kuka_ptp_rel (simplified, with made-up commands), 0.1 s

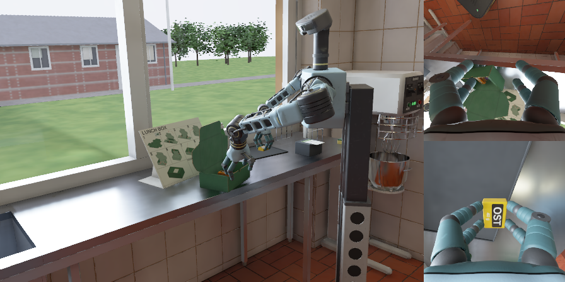R joints 17 96 -54 103 87 -53 -137, 330 -499 987, 0 0 -100, -85 53 -1, 35, tips 19 -24 130, 19 26 131, -19 26 131, -19 -25 131. L joints 34 91 -54 123 104 -55 -113, 369 267 1092, 8 -47 -88, 73 63 -26, 70, tips 19 43 131, 19 -43 131, -19 -43 131, -19 43 131. Torso joints 896. Base. Camera 162 1661 1553, 21 -95 -24, -98 -21 -4

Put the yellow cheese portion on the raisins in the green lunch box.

R: PTP_REL {A1 0.60, A2 -1.86, A3 1.68, A4 3.42, A5 -2.96, A6 -3.34, A7 4.39}
R: GRIP(19.6)
L: PTP_REL {A1 0.02, A2 -0.12, A3 0.03, A4 -0.05, A5 -0.08, A6 -0.08, A7 0.09}
L: GRIP(69.9)
